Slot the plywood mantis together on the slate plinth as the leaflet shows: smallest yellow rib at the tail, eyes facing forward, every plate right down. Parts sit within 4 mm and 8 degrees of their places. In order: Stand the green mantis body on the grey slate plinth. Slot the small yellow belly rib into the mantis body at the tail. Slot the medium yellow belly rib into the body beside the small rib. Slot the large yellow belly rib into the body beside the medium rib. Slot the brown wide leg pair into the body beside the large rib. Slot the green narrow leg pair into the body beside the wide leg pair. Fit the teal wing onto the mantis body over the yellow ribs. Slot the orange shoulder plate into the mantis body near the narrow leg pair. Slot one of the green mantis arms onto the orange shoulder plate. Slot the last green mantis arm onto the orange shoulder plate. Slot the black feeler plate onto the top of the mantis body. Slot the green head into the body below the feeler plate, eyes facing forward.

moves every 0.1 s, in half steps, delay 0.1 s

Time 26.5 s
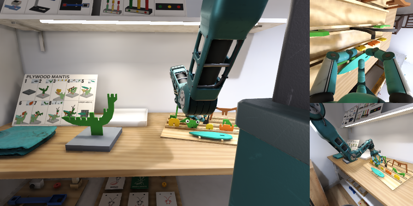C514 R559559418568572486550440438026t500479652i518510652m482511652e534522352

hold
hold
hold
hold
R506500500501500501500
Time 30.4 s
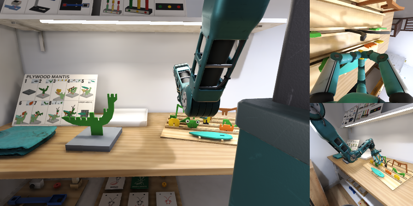C514 R560555420569572491554441440003t500491648i506504650m489506652e534522352

R401478539499466499500i483494489m522489485
R397482535497466500500t500503499i483494489m523489485
R395484531497466500500i483494489m523489485
R393486524499466499500i482494488m523489484
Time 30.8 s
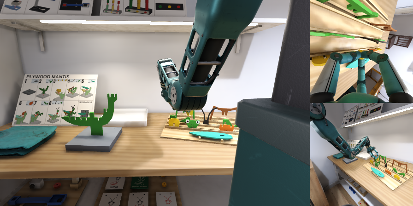C514 R540550428570571506566439455003t500491648i506504650m489506652e526518356

R390488519499466499500i482495488m523489484
R390488513499466501500i482495488m523489484
R390488510499466501500i482495488m523489484
R391488503500466500500i482495488m523489484
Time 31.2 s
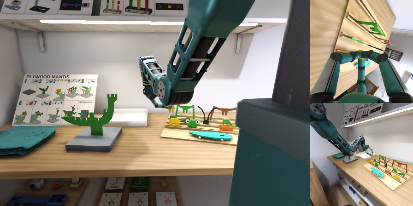C514 R517547433567571522574438474003t500491648i506504650m489506652e516515358

R390488499499466499500t499503498i482496489m523489484
R391488492499468499500t499503498i482496489m523489484
R389488488499468501500i482496489m523489484
R392488482499468501500t499503499i482496489m524489484
